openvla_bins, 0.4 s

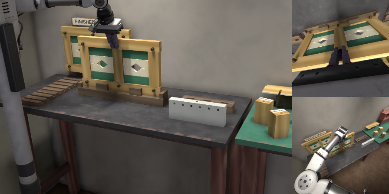R -135 -224 1583, 20 74 64, -90 -12 42, 11. Base. Camera 630, -4 -93 -37

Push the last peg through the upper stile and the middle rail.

128 128 128 128 128 128 61 128 128 128
